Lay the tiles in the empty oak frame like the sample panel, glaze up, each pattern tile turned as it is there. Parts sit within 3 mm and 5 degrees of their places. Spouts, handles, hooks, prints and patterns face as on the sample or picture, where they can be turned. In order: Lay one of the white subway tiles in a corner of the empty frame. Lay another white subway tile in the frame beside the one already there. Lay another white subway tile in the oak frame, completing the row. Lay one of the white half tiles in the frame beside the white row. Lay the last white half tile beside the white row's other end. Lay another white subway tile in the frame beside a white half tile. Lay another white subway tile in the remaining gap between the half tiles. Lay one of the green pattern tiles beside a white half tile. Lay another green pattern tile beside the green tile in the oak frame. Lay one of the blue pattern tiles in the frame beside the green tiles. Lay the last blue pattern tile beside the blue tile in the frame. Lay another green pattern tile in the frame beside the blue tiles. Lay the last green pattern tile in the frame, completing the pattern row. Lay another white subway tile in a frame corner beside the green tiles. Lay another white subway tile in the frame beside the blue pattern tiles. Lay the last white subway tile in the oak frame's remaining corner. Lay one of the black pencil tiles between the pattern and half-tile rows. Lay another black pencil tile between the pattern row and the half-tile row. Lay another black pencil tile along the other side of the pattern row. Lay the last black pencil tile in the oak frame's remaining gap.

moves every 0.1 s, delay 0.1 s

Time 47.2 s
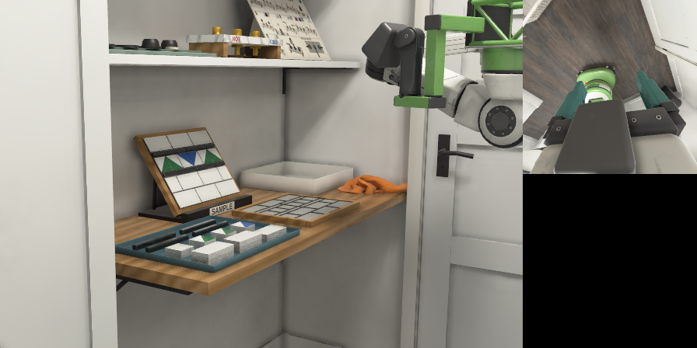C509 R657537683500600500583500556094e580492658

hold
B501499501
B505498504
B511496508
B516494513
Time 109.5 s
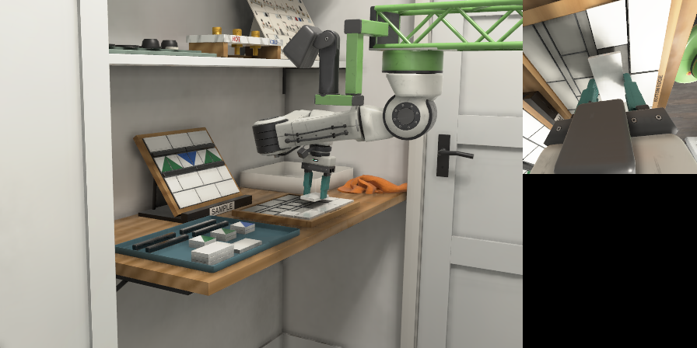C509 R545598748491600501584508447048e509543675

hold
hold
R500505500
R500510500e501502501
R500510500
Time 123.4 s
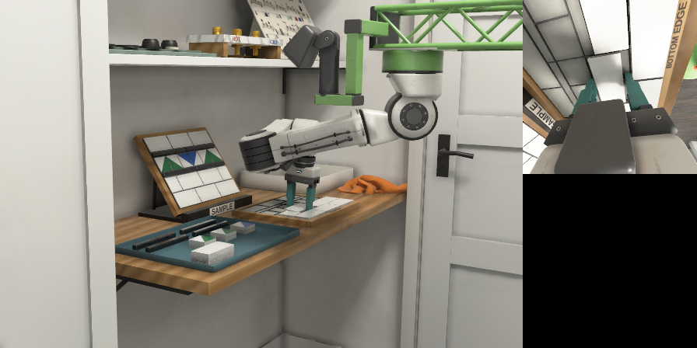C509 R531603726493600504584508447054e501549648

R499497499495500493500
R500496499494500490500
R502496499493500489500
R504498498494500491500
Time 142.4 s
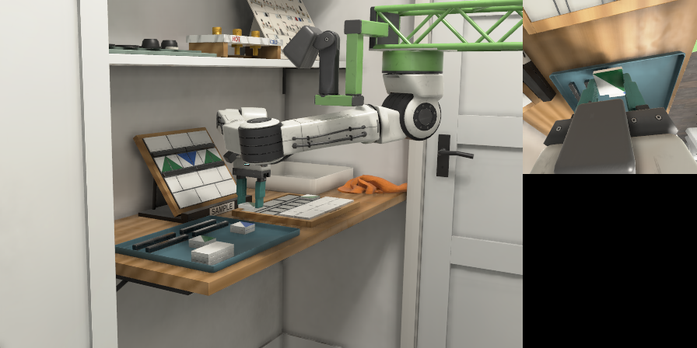C509 R497593692496600499585503447048e499538613

R528499550500500501500
R528499551500500502500
R528500551
R528500551500500502500e503497557
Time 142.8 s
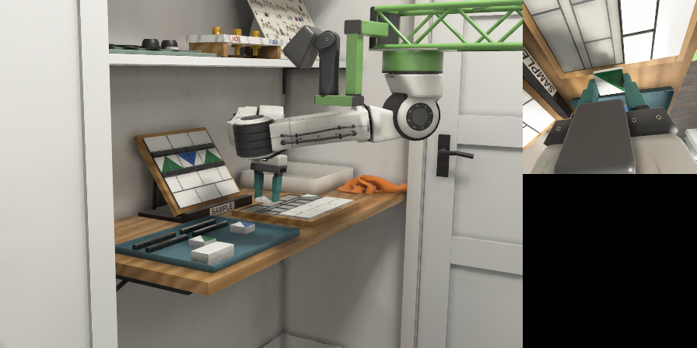C509 R508592710494600498585504447048e498538630

R529500550e507497557
R529499551500500502500e510495556
R528500550
R528499550500501502500
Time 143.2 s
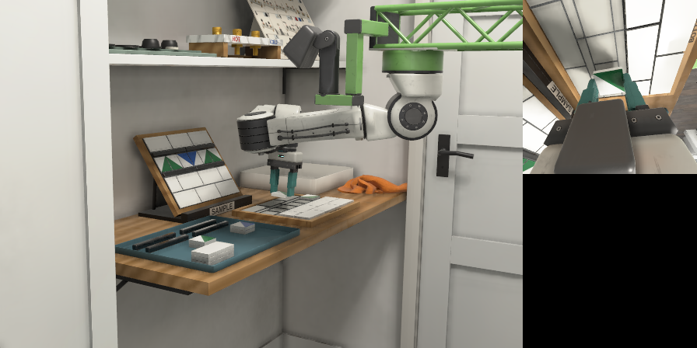C509 R521593734492600497585506447048e502537660

R527501550
R526502548500500502500e523498548
R523507540e522499540
R518509531e519500531
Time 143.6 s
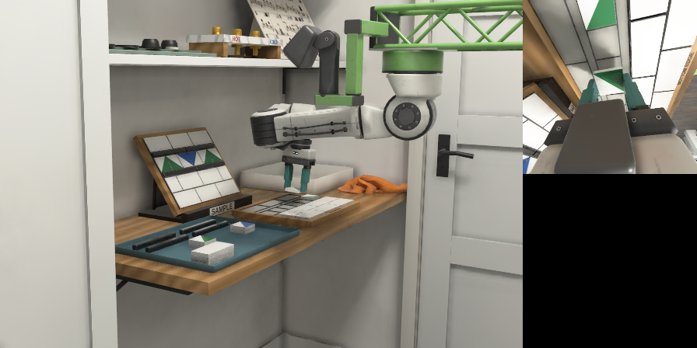C509 R531593752490599497584507447048e509537676

R510511518
R504510508
R500507501
hold
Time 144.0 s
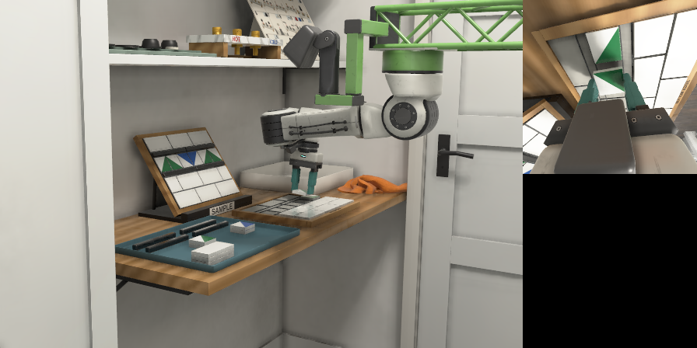C509 R536598761489599497584508447048e514538685

hold
hold
R500504499
R500509499
R500510499
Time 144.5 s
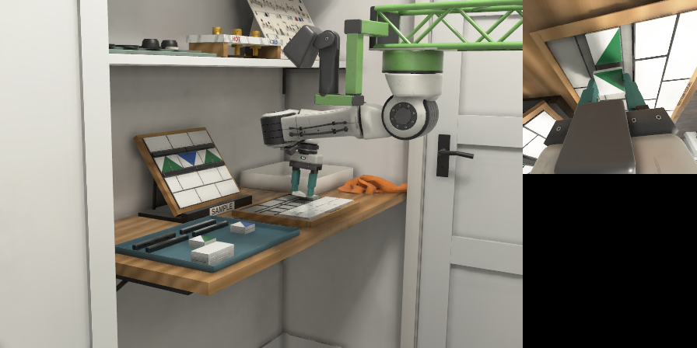C509 R536599761489599497584508447048e515539685

R500507500
R502503501
R504501502
R503501501501500497500
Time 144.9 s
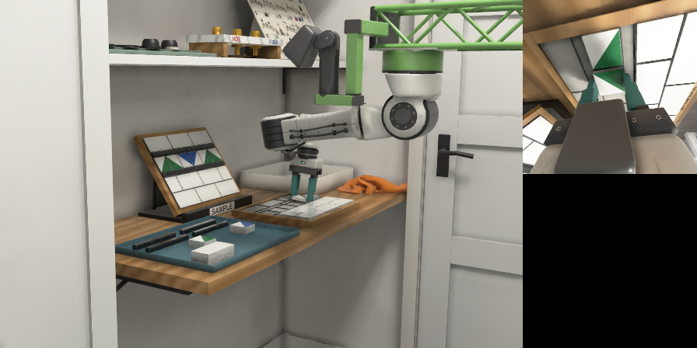C509 R536602761489599497584508447048e515541685

R501502500502500494500
R500503500503500492500
R499503500502500493500
hold
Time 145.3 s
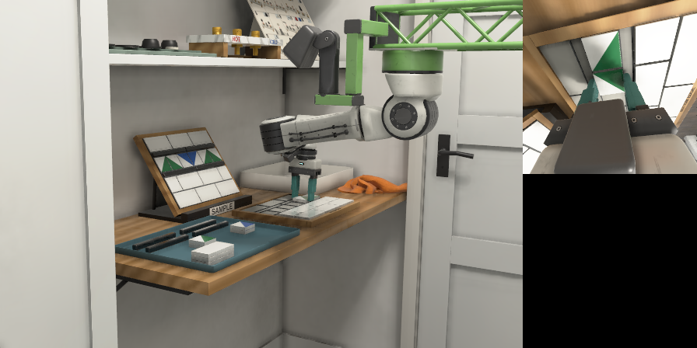C509 R536603761496600499585503447048e514543683

hold
hold
R500500499500500499510
R500500499500500499507
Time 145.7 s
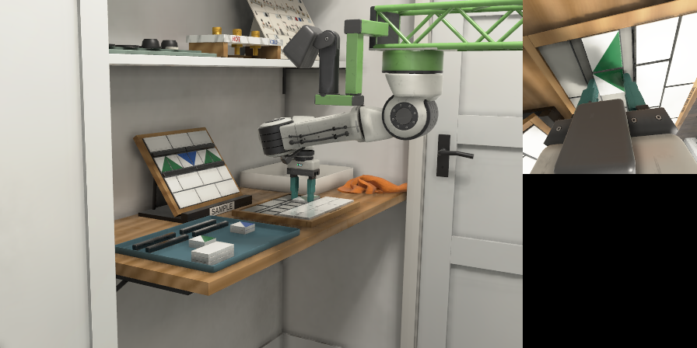C509 R536603761499600500585501447048e514544682

R500500500
hold
R501496500
R500490499
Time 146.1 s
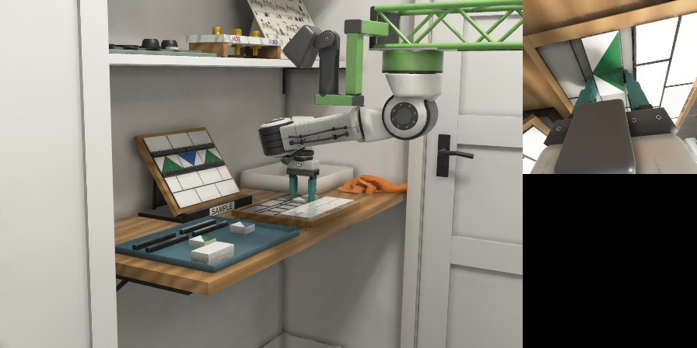C509 R536603761500600500585500447055e514544682

R499484497500497500508
R497482494500491500500
R494483490500485500500e492489491
R492486486500482500500e491493488
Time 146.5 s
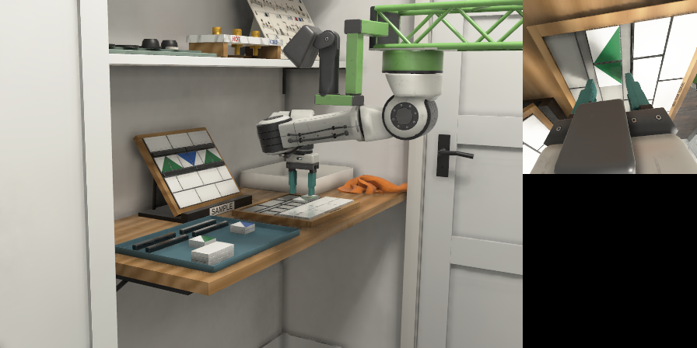C509 R535597759500600500589500454055e512542681

R491490483500480500500e490498483
R491493481500480500500
R490495480499480500500
R489497481499480500500
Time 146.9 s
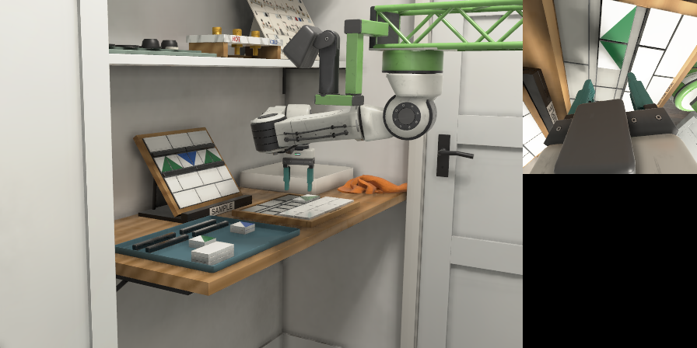C509 R531593751500600500599500484063e507541672

R490498481500480500500
R490498480500480500500
R490498480500480500500e492501480
R489499481500480500500
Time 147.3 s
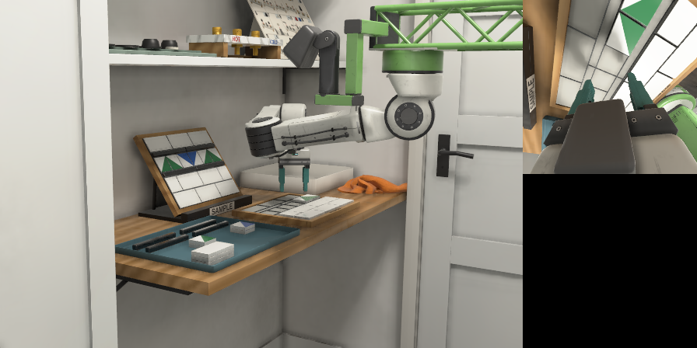C509 R527593744500600500600500510063e505543666

R489500481500481500500
R490500481500481500500
R490500480500480500500
R489500480499480500500
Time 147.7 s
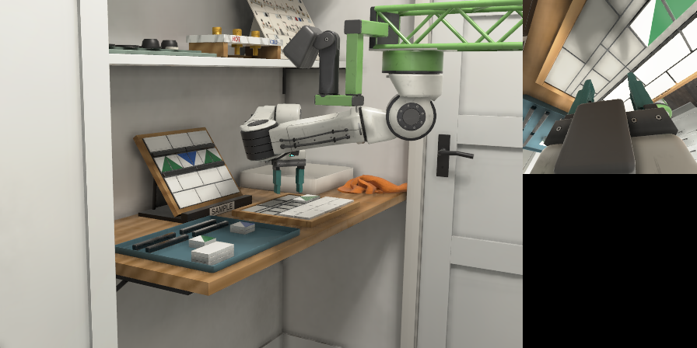C509 R523593736500600500593500537063e502544658

R489500480499480500500
R490499481500480500500e496502479
R490499480500480500500e496501478
R490499481500481500500
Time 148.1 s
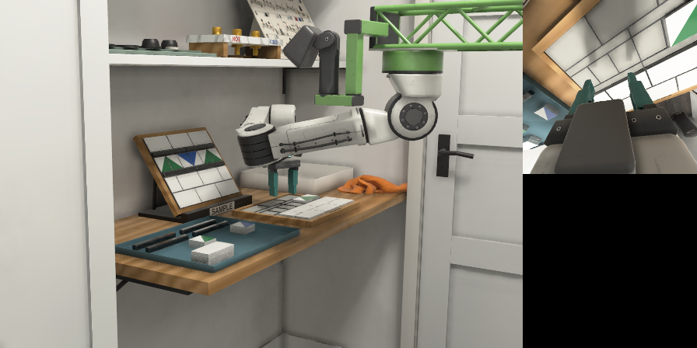C509 R518593728500600500578500562063e501546649

R490500481500481500500e497498481
R490500481500480500500e495490477
R489500480500480500500e496491478
R489499480500480500500
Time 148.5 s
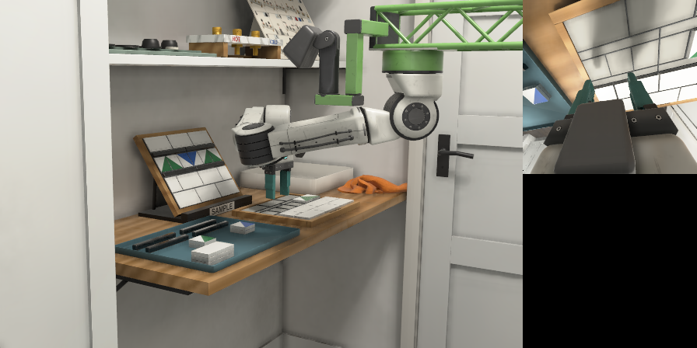C509 R513593719500600500554500584063e499544638

R490500480500480499500
R490500480500481499500
R490500481499481500500
R489499481499480500500
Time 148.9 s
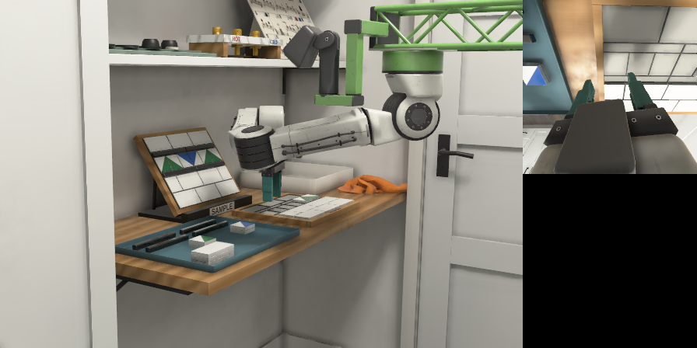C509 R509593712500600500532500595063e499545632

R490499481500480500500e501500479
R490499480500480500500e501498478
R490500480500480500500e500489478
R489500481500480500500e500488479
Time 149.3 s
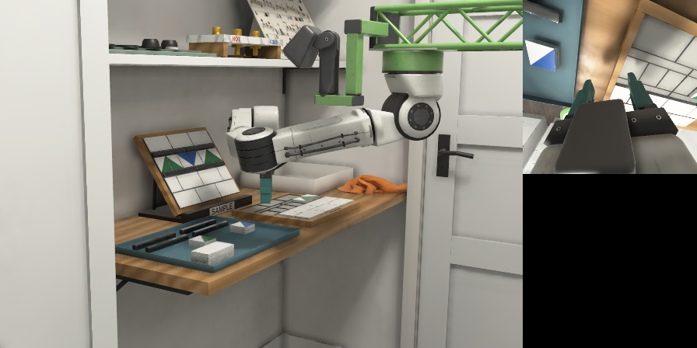C509 R505593704500600500503500600063e499546623

R489499481500481500500
R490500481500481500500
R490500480500480500500
R489500480500480500500
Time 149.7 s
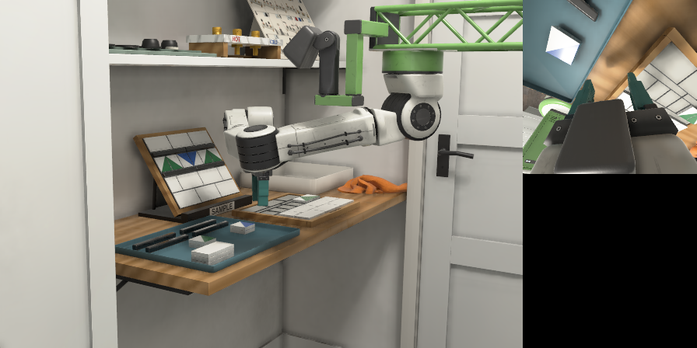C509 R501593696500600500475500597063e500543615

R489500480500480500500
R490500481500480500500
R490500481500480500500e505499484
R490500481499481500500e505499483
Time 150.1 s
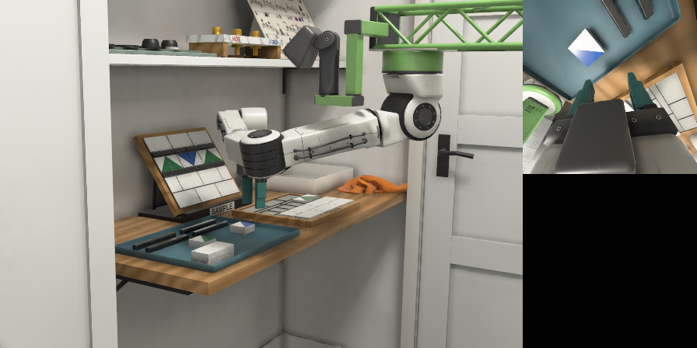C509 R496593688500600501448500586063e502546607

R489501480499481500500e506502483
R490502481500480500500e507505483
R490504481500480500500
R490506482500480500500
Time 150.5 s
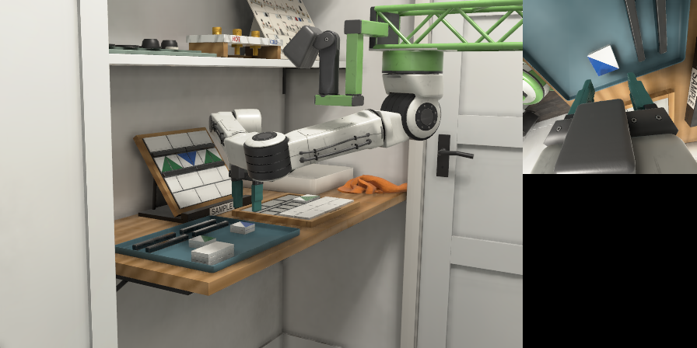C509 R492593680500600500426500568063e505546600

R492508485500484500500
R496509491500491500500
R499508497
R500504500
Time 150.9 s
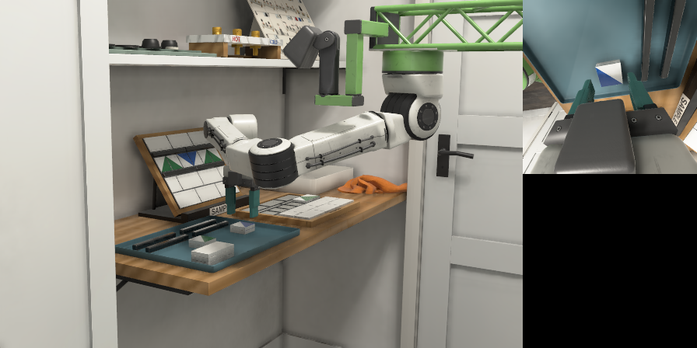C509 R489597675501600500415500553063e508549595

hold
hold
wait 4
R500505501
R500511501
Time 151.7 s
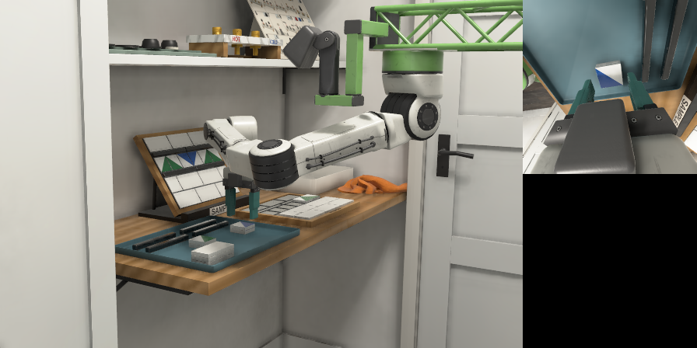C509 R489598675500600500415500553063e508550595

R500513500
R500512499
R500509499
R500506500e500499499
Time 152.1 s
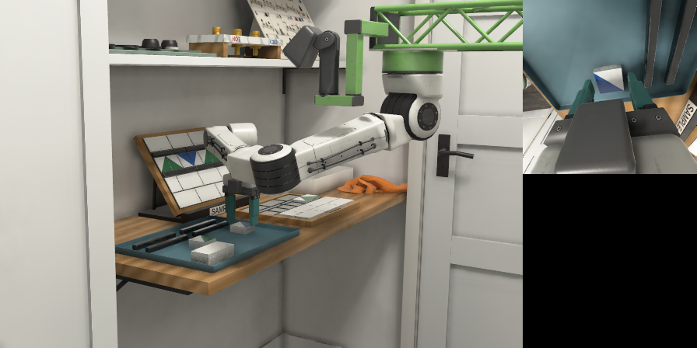C509 R489603675501600500415500553063e509553595

Re499496500
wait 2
R501500500500500500460
R501500500500500500460
R500499500500500500460
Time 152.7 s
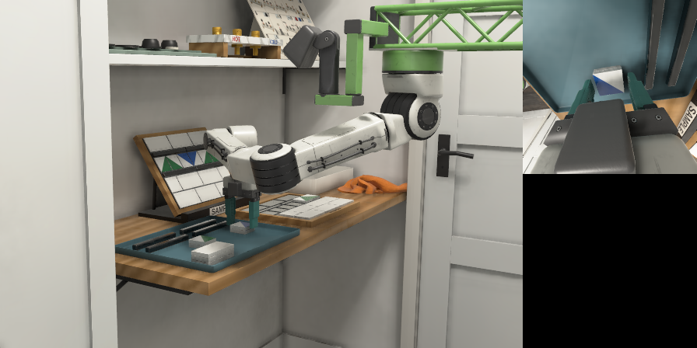C509 R489604675501600500415500553063e509552595

R500499500
R500499500500500500460
R500500500500500500460
R500500500500500500490
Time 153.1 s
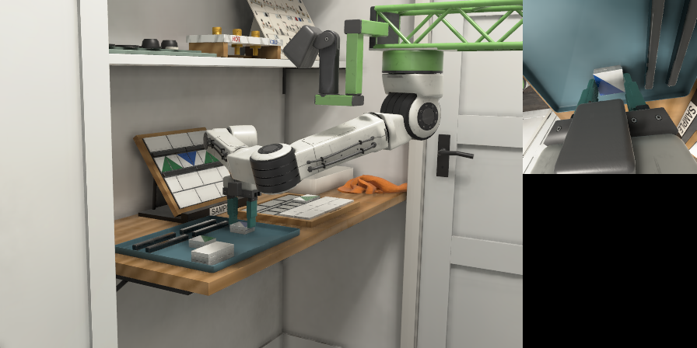C509 R489604675501600500415500553048e509552595

R500500500500500501490
R500499500500500501490
R500494500500500500500
R501487500500501500500
R502483503500506500500
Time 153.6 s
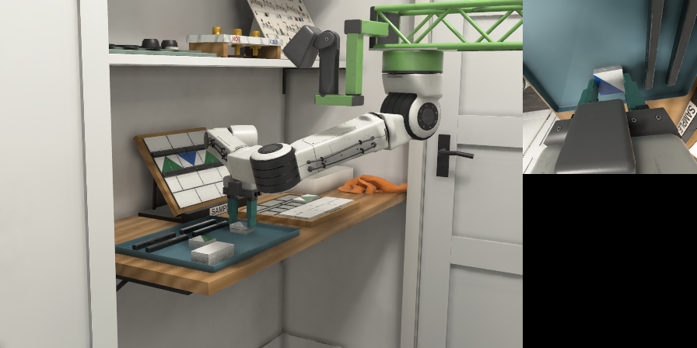C509 R489603675500600500415500553048e509552595

R504482507500512499500
R506485511500517499500
R507488513500519499500
R508491515500519499500
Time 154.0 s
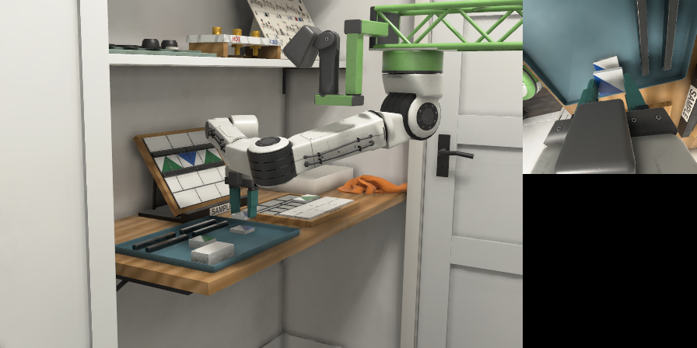C509 R491596677501600500424500565048e506548597

R509493516500520499500
R510495517500520499500e493493515
R510496517500520499500e493492515
R509497517500520500500
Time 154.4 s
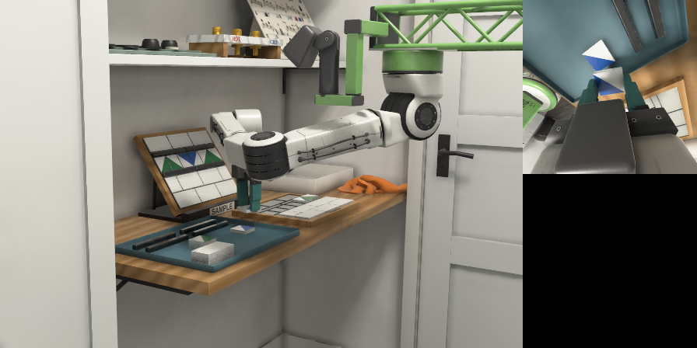C509 R494593684502600500445501584048e504546603

R509498517500520500500
R510499517500519499500
R510499517500519499500
R510499517500520499500
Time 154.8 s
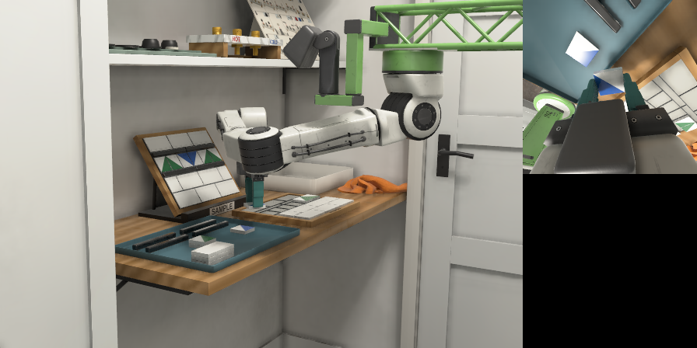C509 R498593691503600499471502596048e501544610

R509499516499520500500
R509500516499520500500e495492519
R509500517500520500500
R509499517500520499500
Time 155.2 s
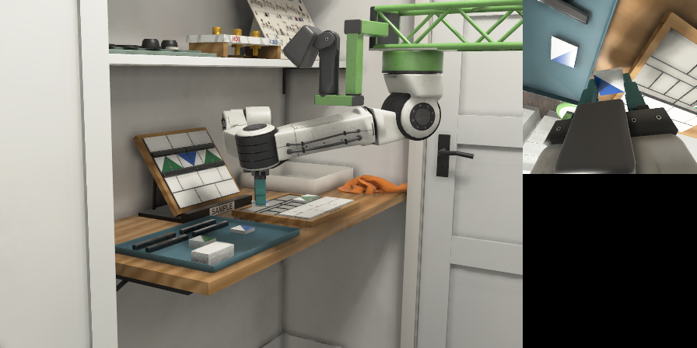C509 R502593699502600497503503600048e499542619

R509499517500520499500
R509499517499519500500
R509500517499519500500
R510500517499520500500
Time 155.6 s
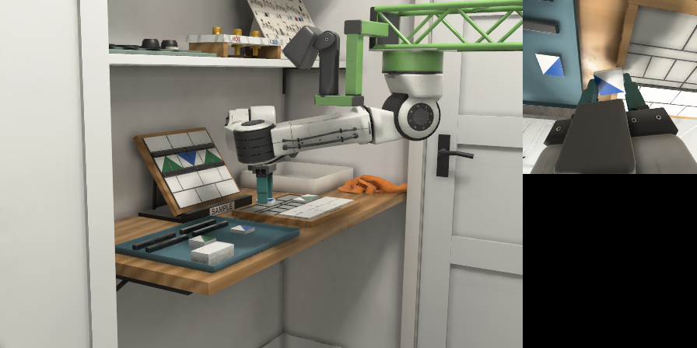C509 R506593705502600496528503596048e498541625

R510499517500520500500
R509499517500520500500e499493518
R508499517499520500500
R509500516499520500500
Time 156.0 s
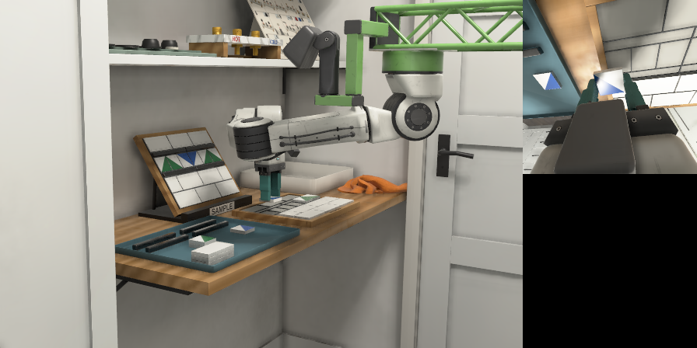C509 R509593712501600494554504584048e498539634

R510500517499519500500
R509499517500519500500
R509499517500520500500
R509500517499520500500
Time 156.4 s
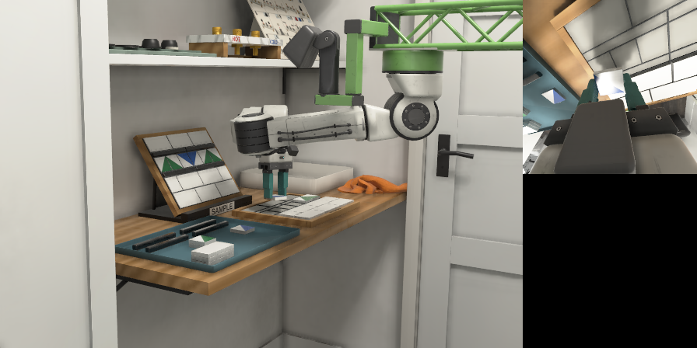C509 R513593719499600493576505565048e498538642

R509500517499520500500
R509499517499520500500e503494520
R509499517500520500500e503494518
R509499517500520501500e504494520
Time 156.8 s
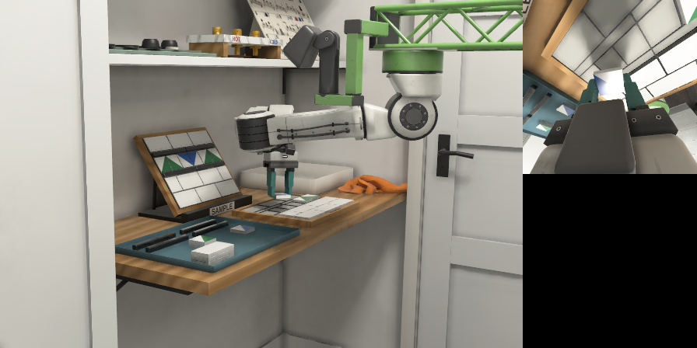C509 R517592727497600492593506537048e500536652

R509500517500519501500e504496518
R509499517500519501500e505497519
R508500517499520500500e505496518
R508500517499520500500
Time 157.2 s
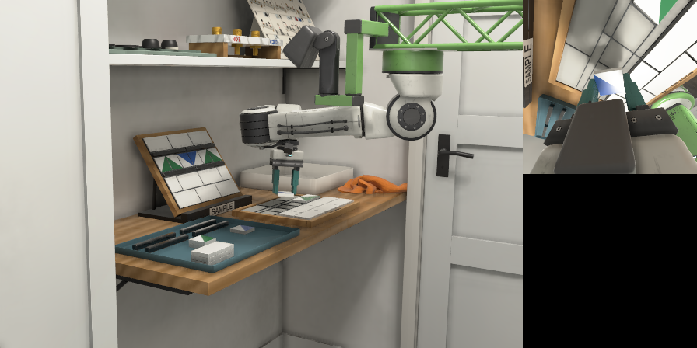C509 R521593733494600493599507513048e501535658

R509501517500520501500
R509501517500520501500
R509501518500520501500
R509502518500519500500
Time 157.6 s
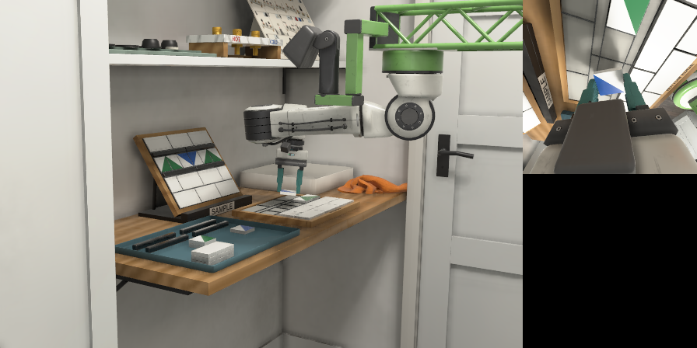C509 R524593741491599494598507481048e504533667

R509503517500519501500
R509505516500520501500
R507507515500519501500e506498513
R505509510500513500500
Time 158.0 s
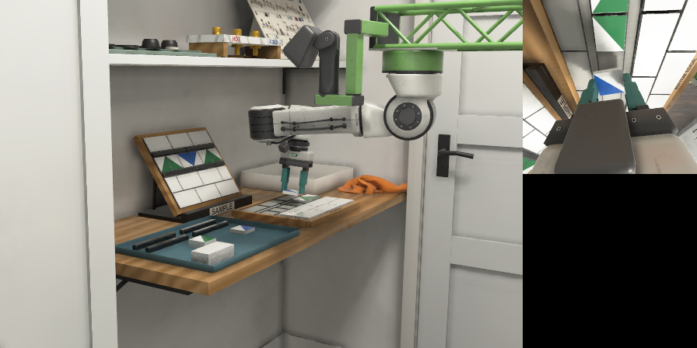C509 R528594748489599496590508457048e506534672

R502509504
R501506500500501500500
hold
R500500500
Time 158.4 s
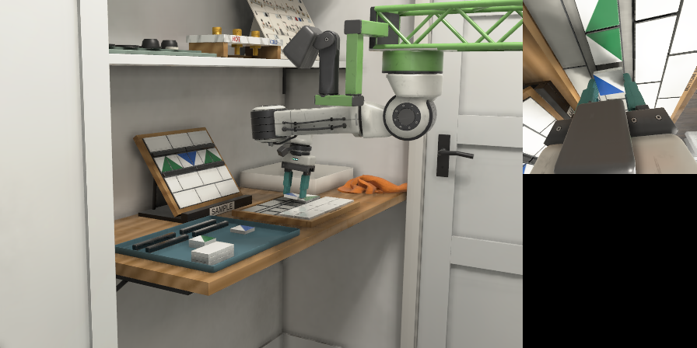C509 R529598750489599497584508447048e507534674

hold
hold
R501504500
R501509500
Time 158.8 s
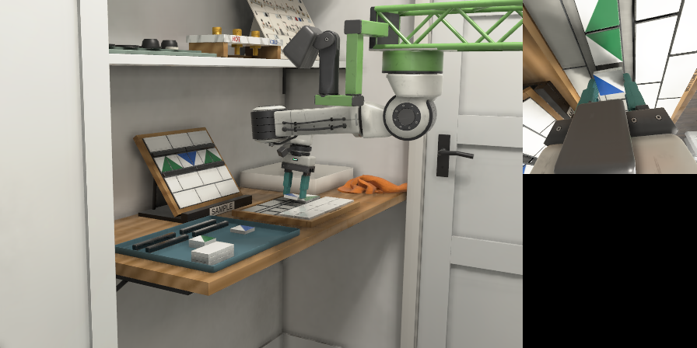C509 R529598750489599497584508447048e507535674

R500510500
R500507500
R502503500
R504501501
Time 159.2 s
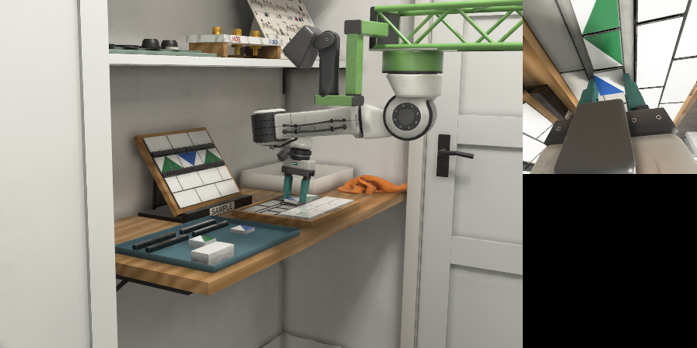C509 R529602750489599497584508447048e508537674

R503501501501500497500
R501502501502500493500
R500503501502500491500
R500503500502500493500
